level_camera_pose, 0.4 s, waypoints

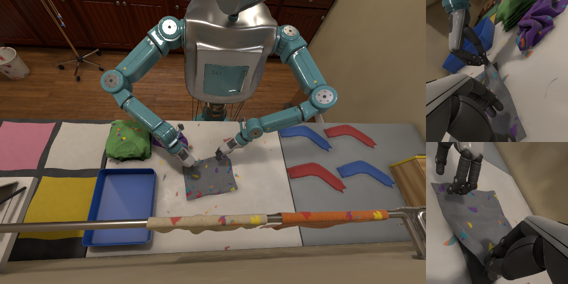R -44 856 304, 0 100 0, 74 0 -67, 0, tips 16 44 124, 22 49 125, 8 49 125. L 132 867 371, -2 100 -1, 87 2 49, 40, tips 15 -19 124, 21 -74 125, 4 -74 126. Base. Camera 905, 8 89 45, 100 -9 0
R489714326500600500574500433000t500500500i500500500m500500500 L533717343498600499587502549040t500500500i500500500m500500500 B500500500

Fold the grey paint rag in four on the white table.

Rt504533481i496476487m497489493 L533720344498600499591502541040i500499500m500499500
